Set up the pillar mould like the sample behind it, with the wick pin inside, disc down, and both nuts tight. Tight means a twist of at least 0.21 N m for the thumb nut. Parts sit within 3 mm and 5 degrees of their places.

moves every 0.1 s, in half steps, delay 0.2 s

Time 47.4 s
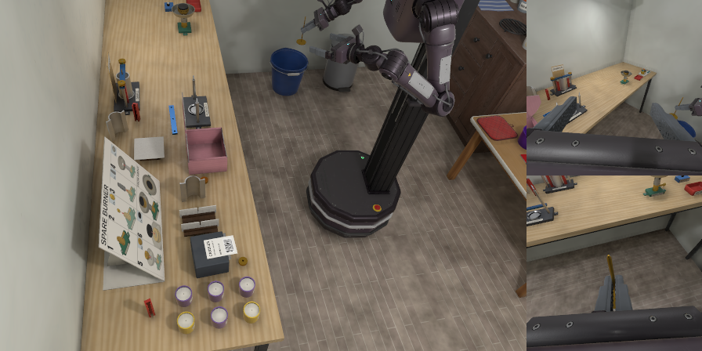C550 R567775711424565500500500600003e642676762 L568711587428522566567498574110e678737548

hold
hold
hold
hold
B503500500
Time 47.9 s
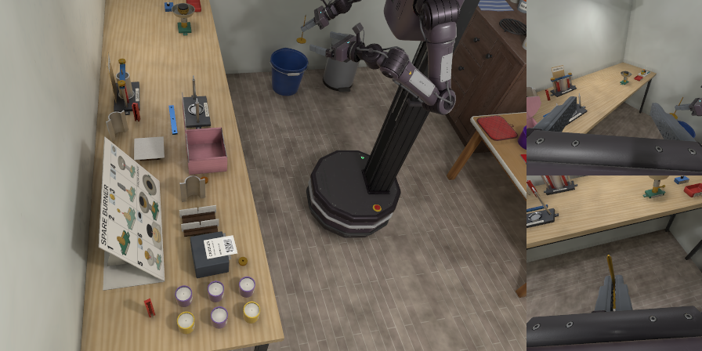C550 R567773711424565500500500600003e642674762 L567709588428522566567498574110e678735548

B509501500
B516501500
L495500496 B522501500
B528502500
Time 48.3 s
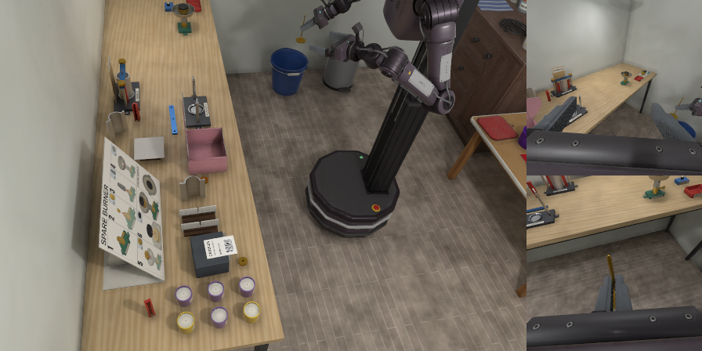C550 R565773711424565500500500600003e640674762 L566709587428521566567499574110e676735548

B534502500
B539502499
B543503499
B547504500
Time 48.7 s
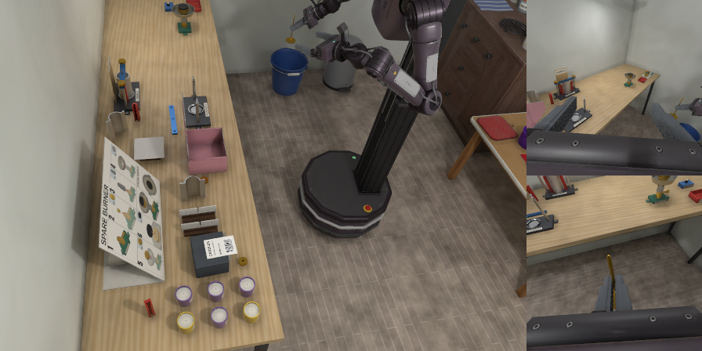C550 R551773709424565500500500600003e628674760 L552709585428521566567498574110e664735546

B551503500
B553503500
B555504499
B557504499
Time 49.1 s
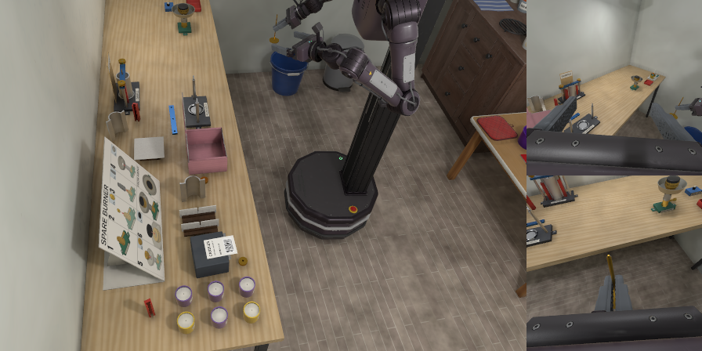C550 R533773706424565500500500600003e608674757 L534709583428521566567498574110e643735543

B558504500
B557504500
B556504500
B555503499
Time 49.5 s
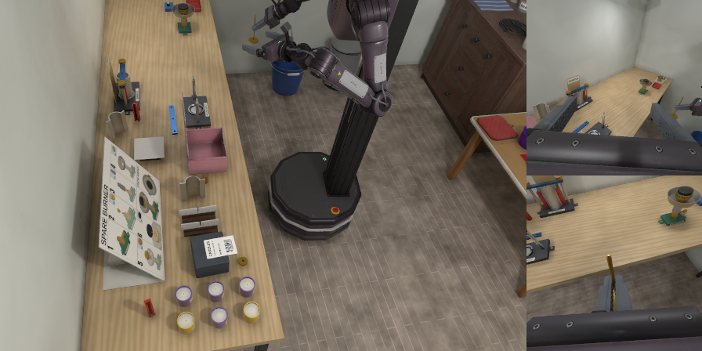C550 R505773703424565500500500600003e583674754 L505709579428522566567498574110e618735540

B553503499
B549503500
B546503500
B542503500
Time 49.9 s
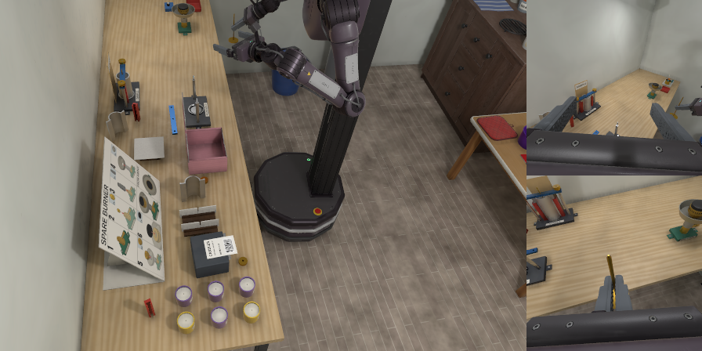C550 R481773700424565500500500600003e559674751 L481709576428522566568498574110e594735537

B537503499
B531502500
B526501500
B520501500
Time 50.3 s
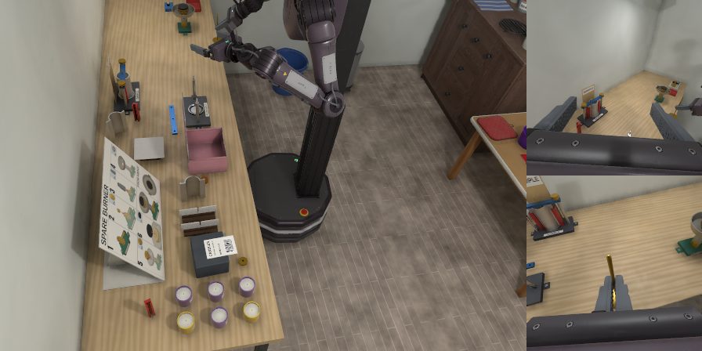C550 R463773697424565500500500600003e541674748 L463709574428522566568498574110e576735534

B514501500
B508501500
hold
hold
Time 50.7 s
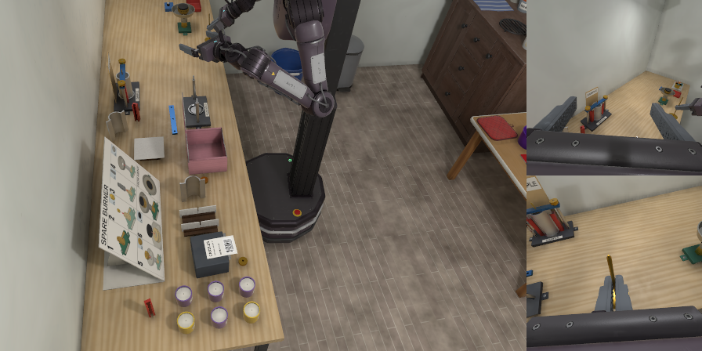C550 R455773696424565500500500600003e531674747 L455709573428522566568498574110e566735533

hold
hold
hold
R504510474503496486500 L500520483489498491460
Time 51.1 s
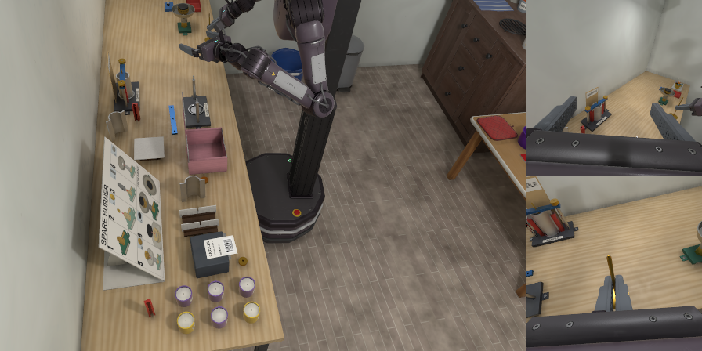C550 R456773696424565500500500600003e531674747 L456709573428521566568498574110e566735533

R510518448507492473500 L505538465476496484460e499470439
R513520432509488467500 L507544455470494479460e501456418
R515520431509486467500 L509546452468492478460e495448416
R516522429507486466500 L507548451468492478460e494436413
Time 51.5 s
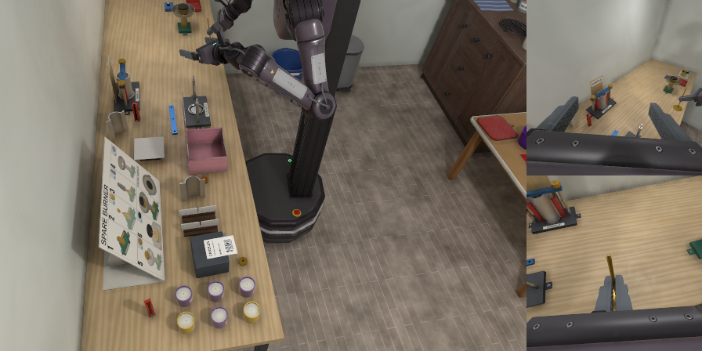C550 R456776691431573500497497600003e529675746 L456713570429532563567501575105e565733527

R517526421507482466500 L509556447463492474460e485418403
R515528409507478468500 L510562439456490469464e470398399
R515530400503476477500 L511566431453490468500e458378401
R514530398498476488500 L512566427456490469500e450380421
